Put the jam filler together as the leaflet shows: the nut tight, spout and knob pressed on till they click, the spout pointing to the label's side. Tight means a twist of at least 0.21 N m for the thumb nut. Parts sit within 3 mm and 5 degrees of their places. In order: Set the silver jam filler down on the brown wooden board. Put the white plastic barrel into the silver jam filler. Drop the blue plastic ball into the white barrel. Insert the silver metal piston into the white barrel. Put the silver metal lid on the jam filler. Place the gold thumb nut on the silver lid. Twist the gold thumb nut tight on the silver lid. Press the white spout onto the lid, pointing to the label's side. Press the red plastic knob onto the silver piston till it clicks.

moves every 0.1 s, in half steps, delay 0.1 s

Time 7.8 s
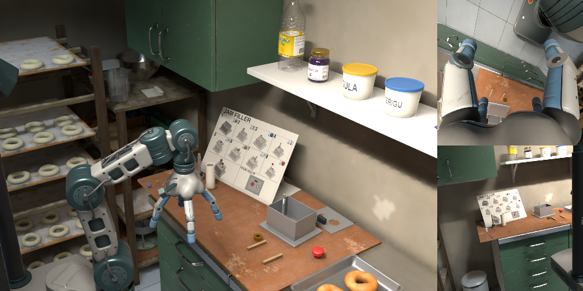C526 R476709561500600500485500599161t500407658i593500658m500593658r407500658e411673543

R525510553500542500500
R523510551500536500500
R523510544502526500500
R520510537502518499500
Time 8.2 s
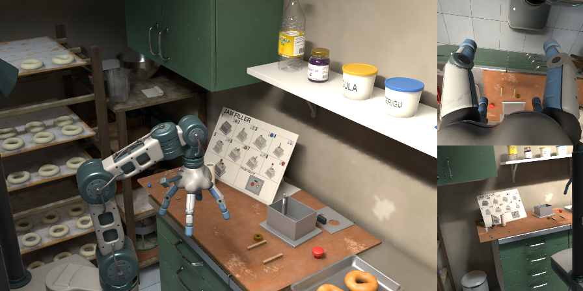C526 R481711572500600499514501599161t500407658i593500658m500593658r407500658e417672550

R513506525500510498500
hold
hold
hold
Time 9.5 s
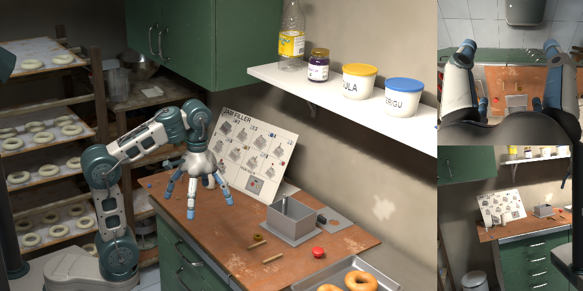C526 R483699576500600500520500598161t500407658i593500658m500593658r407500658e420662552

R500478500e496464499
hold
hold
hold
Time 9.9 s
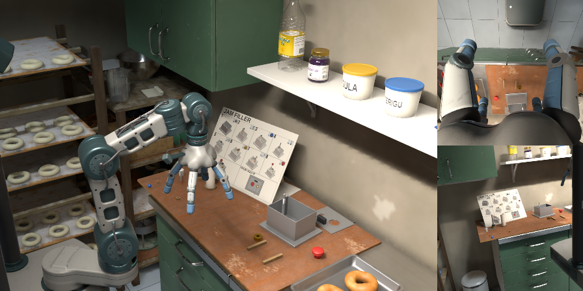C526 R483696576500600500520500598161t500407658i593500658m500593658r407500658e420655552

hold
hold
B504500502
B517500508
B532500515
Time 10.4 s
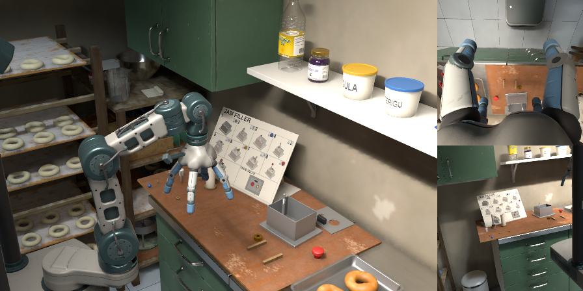C526 R483696576500600500520500598161t500407658i593500658m500593658r407500658e420656553

B541501520
B540501520
B530501514
B516500505
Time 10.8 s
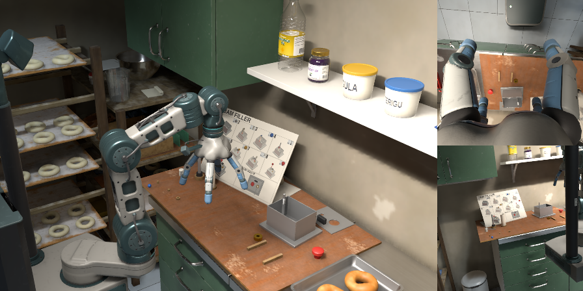C526 R495696591500600500515500599161t500407658i593500658m500593658r407500658e433656564

B511500498
B520500492
B535500488
B547499485
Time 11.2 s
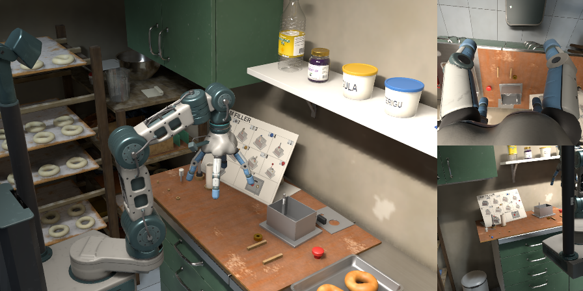C526 R500695595501600500515500599161t500407658i593500658m500593658r407500658e439656569

B553499483
B555499483
B552499484
B544499486
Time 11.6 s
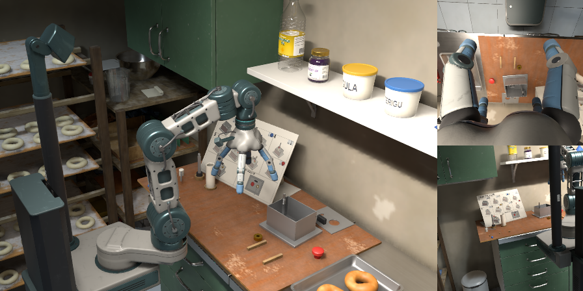C526 R520696603500600500519500598161t500407658i593500658m500593658r407500658e457656579

B531500491
B515500497
hold
hold
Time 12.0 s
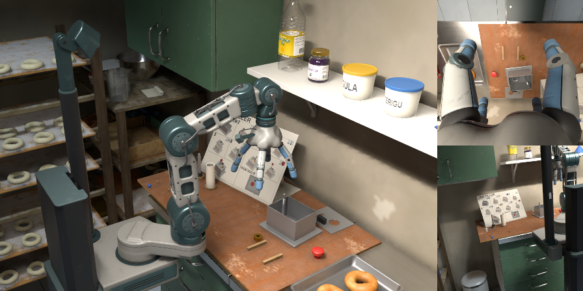C526 R533696608500600500522500597161t500407658i593500658m500593658r407500658e469656585

hold
hold
hold
hold
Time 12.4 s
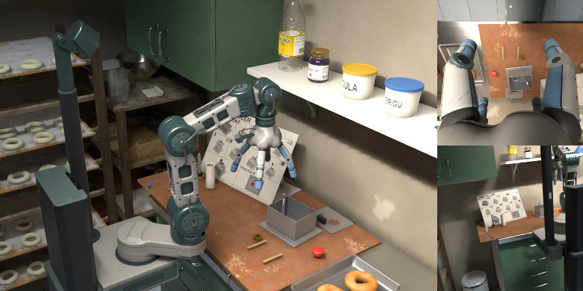C526 R533696607500600500522500598161t500407658i593500658m500593658r407500658e469656585

hold
R514518518500490500500
R526538537500480498500
R541558555501466496500
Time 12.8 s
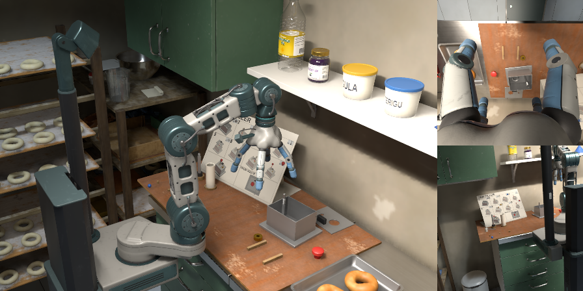C526 R534697608500600500520500598161t500407658i593500658m500593658r407500658e470656586

R548562560501460496500
R541548546501468496500e525500545
R524528530501480496500e498500569
R513516524501486496500e481500590
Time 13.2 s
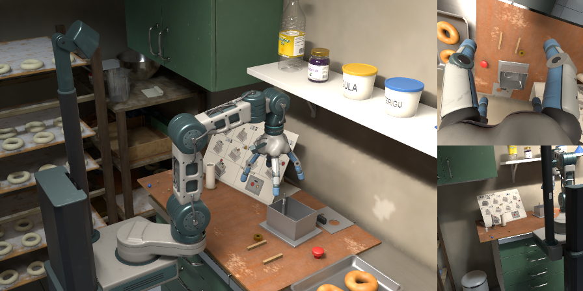C526 R543708619502600500496500600161t500407658i593500658m500593658r407500658e476656591

R507512516500488498500e475500599
R507512514499488498500e480500577
R507508512499490498500e492500545
R510508510499490498500e501500523
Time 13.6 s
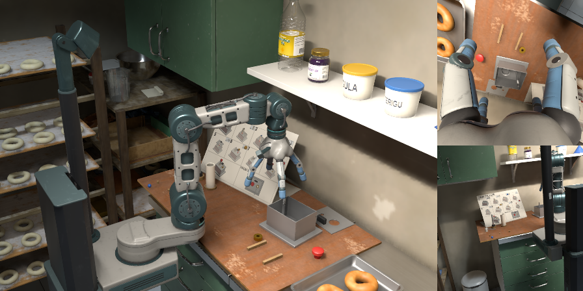C526 R545713623503600501486499599161t500407658i593500658m500593658r407500658e473656608

R512514511500490498500e505500513
R511516515500488498500
R512516517500488498500
R523532532499476496500
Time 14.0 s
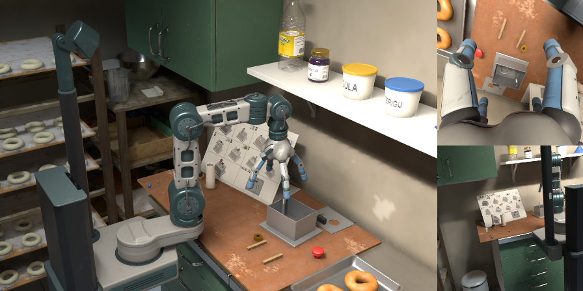C526 R547715626504600502478499598161t500407658i593500658m500593658r407500658e474656611

R539554552499462494500
R548564560499456494500
R548562558499460494500
R542554549499468494500
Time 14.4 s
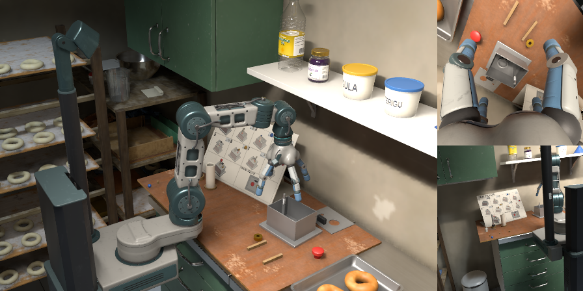C526 R555725635507600502455501590161t500407658i593500658m500593658r407500658e481656615

R535550543499476496500
R528544531501482496500
R520540521501488496500
R510526510500494498500
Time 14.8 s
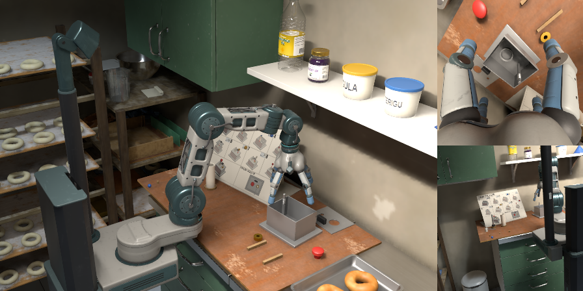C526 R562736644509600503439503579161t500407658i593500658m500593658r407500658e489659619

hold
hold
R500500500
hold
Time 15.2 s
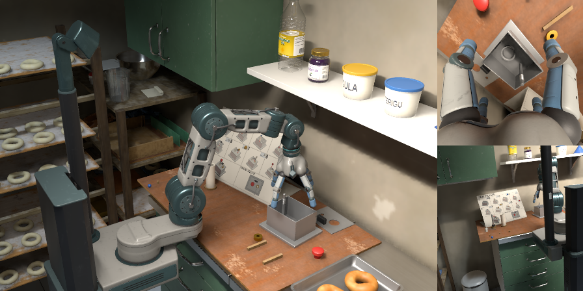C526 R564739646509600503437503578161t500407658i593500658m500593658r407500658e491659620

R500506500
R500522500500500502500
R500540500499500506500
R502554500498500508500
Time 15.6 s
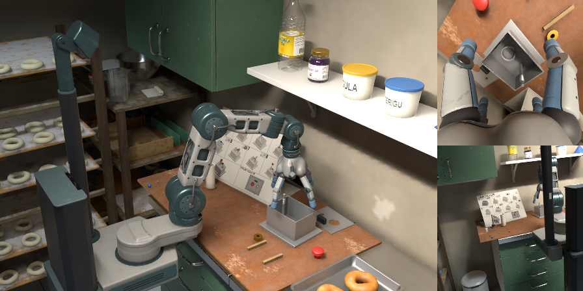C526 R564741646509600503437503578161t500407658i593500658m500593658r407500658e492659620

R502556500496500507500
R500554500496500507500
R500548500497500505500
R500540500499500506500
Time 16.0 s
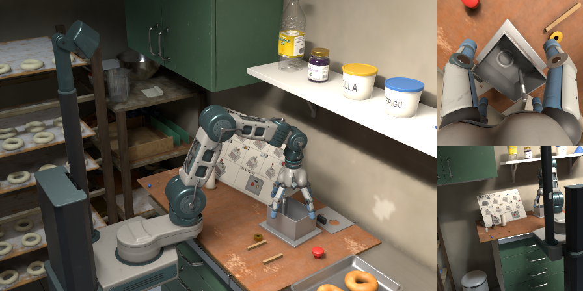C526 R564752646503600501437501578161t500407658i593500658m500593658r407500658e498662622

R500528500499500504500
R500514500
R500504500
hold
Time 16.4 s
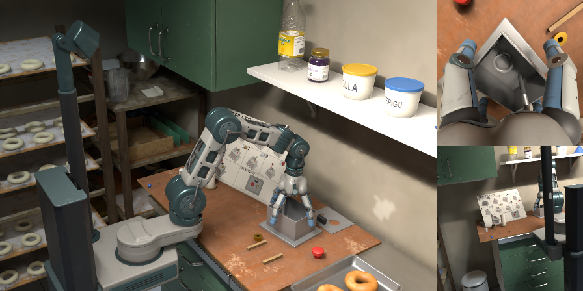C526 R564759646500600500437500578161t500407658i593500658m500593658r407500658e502664623

hold
Rt500508500i492500500m500492500r508500500
Rt500512500i488500500m500488500r512500500
Rt500511500i489500500m500489500r511500500
Rt500511499i489500499m500490499r510500499
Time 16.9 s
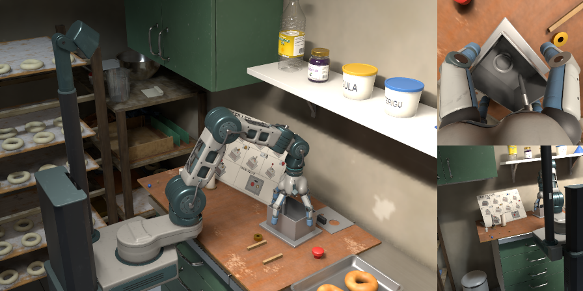C526 R564759646500600500437500578149t500416658i584500658m500584658r416500658e502664623

Rt500511500i489500500m500489500r511500500
Rt500504500i489500500m500494500r511500500
Rt500497500i488500500m500502500r512500500
Ri489500500r511500500
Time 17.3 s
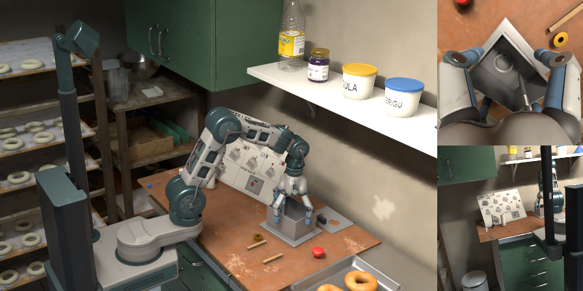C526 R564759646500600500437500578138t500422657i572500658m500579657r428500658e502664623

Ri490500500r511500500
Rt500511501i492500500m500485502
Rt500522501i478500498m500468501r521500498
Rt500531500i464500494m500455498r536500494
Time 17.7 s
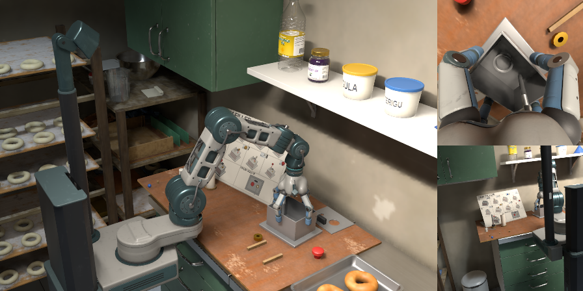C526 R564759646500600500437500578136t500423657i563500658m500578658r437500658e502664623

Ri463500493m500455497r536500493
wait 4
R498484500
R494468499
R482444500
R465424502
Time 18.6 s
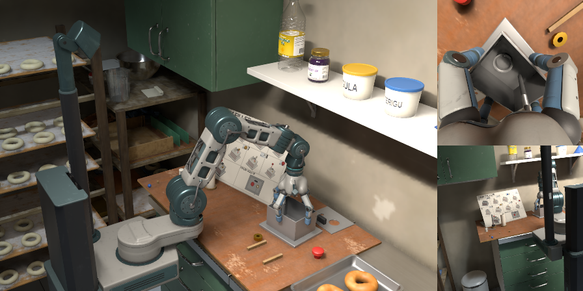C526 R564758646500600500437500578134t500424657i561500658m500577658r439500658e501664623

R442410511
R423434521
R414458525
R414472527
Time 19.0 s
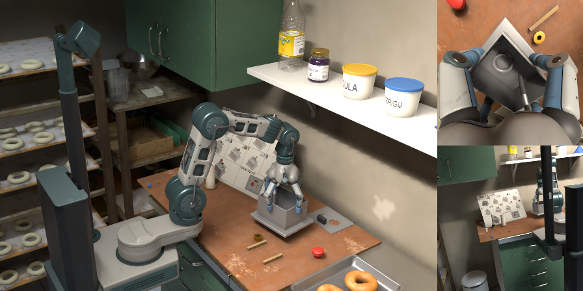C526 R553747648501600500437500578134t500424657i561500658m500577658r439500658e489659622

R421476533
R423480542
R423482548
R425482548
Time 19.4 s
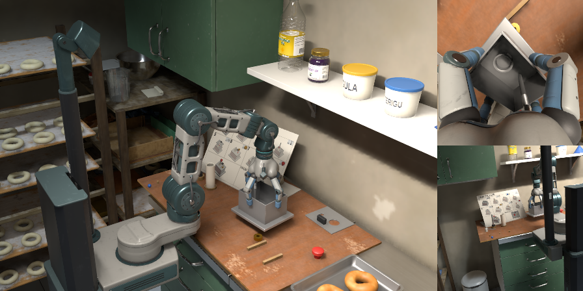C526 R536747655501600500437500578134t500424657i561500658m500577658r439500658e476656622

R428482545
R433488542e466498515
R449504533e479500520
R468520523
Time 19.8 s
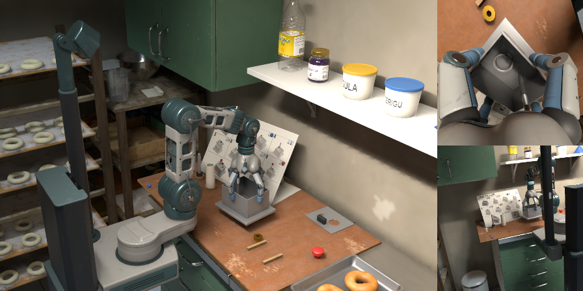C526 R522747665500600500437500578134t500424657i561500658m500577658r439500658e468656624

R485528511
R495524505
R498514501
R496502499
